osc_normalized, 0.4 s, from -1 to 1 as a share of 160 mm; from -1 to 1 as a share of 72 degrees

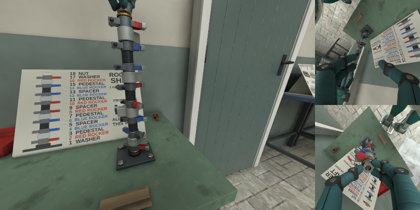R 408 -216 394, 1 0 -100, -45 90 0, 15, tips 0 -17 145, 12 16 146, -12 14 146. L 459 25 428, -4 -62 -79, 96 20 -20, 48, tips 0 33 146, 12 -32 146, -12 -32 146. Base. Head -46 17. Camera 161 -67 254, 67 -68 -30, -72 -70 0

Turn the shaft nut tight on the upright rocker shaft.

[-0.002, 0.000, -0.002, 0.003, 0.004, -0.631, 1.00, 0.000, 0.000, 0.000, 0.000, 0.000, 0.000, 0.000, 0.000, 0.000, 0.000, 0.000, 0.000, 0.000, 0.000, 0.000, 0.24, 0.000, 0.000, 0.000, 0.000, 0.000, 0.000, 0.000, 0.000, 0.000, 0.000, 0.000, 0.000, 0.000, 0.000]
